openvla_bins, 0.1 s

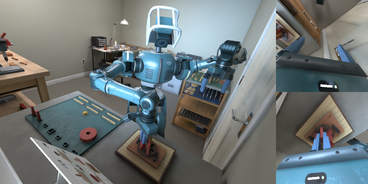R 25 219 589, -10 88 46, -43 -46 78, 9. L 389 -11 665, -10 88 46, 99 4 15, 110. Base. Camera 575, 10 -88 -46

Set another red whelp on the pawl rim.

128 130 129 128 128 128 0 128 128 128 128 128 128 255 128 128 128
